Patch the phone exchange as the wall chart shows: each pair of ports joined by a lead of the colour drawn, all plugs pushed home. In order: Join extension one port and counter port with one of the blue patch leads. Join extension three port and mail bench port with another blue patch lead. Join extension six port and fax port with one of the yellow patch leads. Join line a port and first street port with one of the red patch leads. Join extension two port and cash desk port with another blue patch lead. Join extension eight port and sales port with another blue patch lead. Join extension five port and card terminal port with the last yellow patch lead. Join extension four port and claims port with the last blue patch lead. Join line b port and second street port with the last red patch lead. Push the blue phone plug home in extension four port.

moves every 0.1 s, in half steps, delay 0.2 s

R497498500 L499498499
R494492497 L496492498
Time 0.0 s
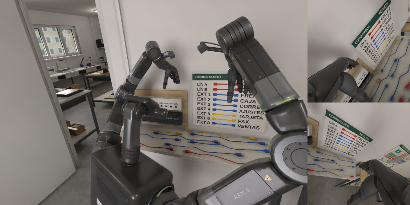C521 R568550381500600500573500568096t515488623i521606624m504606625r487607622l472604602e565559314 L520558466500600500428500431096t515512623i521394624m504394625r487393622l472396602e451566466

R493478496501500499500e494482497 L493476496501500499500e497482494
R490460493e493466493 L490458493e493464490
R490444493e492452497 L490442490e496452487
R493440493e493450504 L494440494e505452485
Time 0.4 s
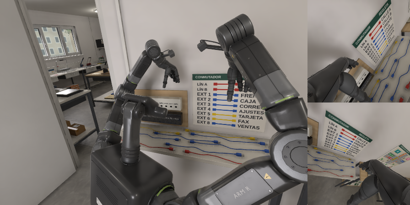C521 R568547381500600500573500568096t515488623i521606624m504606625r487607622l472604602e564558314 L520555466500600500428500431096t515512623i521394624m504394625r487393622l472396602e451565465

R500442500e493450507 L500442500e506452483
R503448503e493454504 L503450503500500500500e503456486
R503452503e494456503 L500454503e503460489
R499454501e494458503 L499454501e503460489
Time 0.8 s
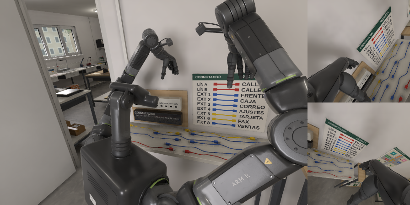C521 R566535380501600500573499568096t515488623i521606624m504606625r487607622l472604602e562547313 L519543465500600500428500431096t515512623i521394624m504394625r487393622l472396602e451554461

R497458500e496460501 L497456500e502462490
R499460501e496462501 L500460500e504464490
R501460501e497464503 L501462501e506466492
R503466503e500466503 L503468503e504468493
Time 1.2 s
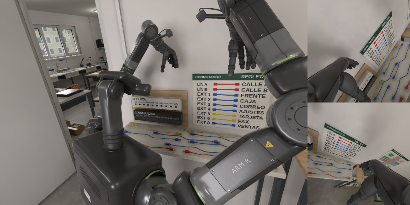C521 R567526380500600500573500568096t515488623i521606624m504606625r487607622l472604602e561538314 L519534465500600500427500431096t515512623i521394624m504394625r487393622l472396602e451546459

R503476503e503472497 L501478504499500501500e500474500
R501490504499500501500 L500492503
R499498501
L499500501
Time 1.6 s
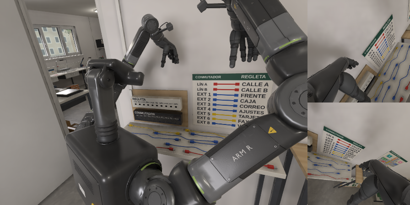C521 R568521381500600500573500568096t515488623i521606624m504606625r487607622l472604602e561531314 L520529466499600500427499431096t515512623i521394624m504394625r487393622l472396602e452539458

hold
hold
hold
B499502505
